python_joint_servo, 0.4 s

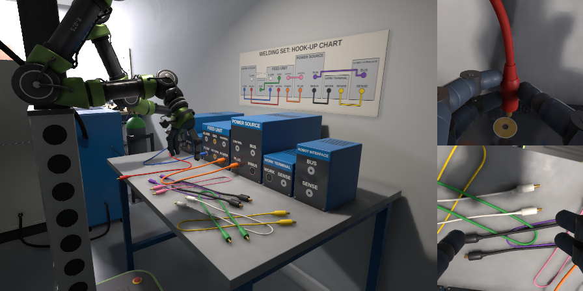R joints 3 -42 139 -37 -80 -107, 234 -289 1010, 6 2 -100, -30 95 0, 84, tips 0 -51 146, 12 50 147, -12 50 147. L joints 14 13 66 -41 -66 -89, 553 403 859, 14 0 -99, 0 100 0, 11, tips 0 14 145, 12 -15 146, -12 -13 146. Torso joints 794. Base. Camera -149 -1044 1230, 55 80 -22, 82 -57 0
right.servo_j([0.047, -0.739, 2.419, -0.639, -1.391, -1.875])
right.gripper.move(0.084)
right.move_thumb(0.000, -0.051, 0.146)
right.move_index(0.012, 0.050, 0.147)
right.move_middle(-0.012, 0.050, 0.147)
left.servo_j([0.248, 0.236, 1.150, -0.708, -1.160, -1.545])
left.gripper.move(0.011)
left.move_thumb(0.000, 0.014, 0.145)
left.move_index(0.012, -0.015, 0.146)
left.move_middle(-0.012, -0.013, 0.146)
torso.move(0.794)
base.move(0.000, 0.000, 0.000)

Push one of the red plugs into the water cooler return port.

right.move_index(0.012, 0.051, 0.147)
right.move_middle(-0.012, 0.051, 0.147)
left.servo_j([0.252, 0.259, 1.117, -0.700, -1.099, -1.592])
left.gripper.move(0.000)
left.move_thumb(0.000, -0.002, 0.138)
left.move_index(0.012, 0.000, 0.139)
left.move_middle(-0.012, 0.001, 0.140)
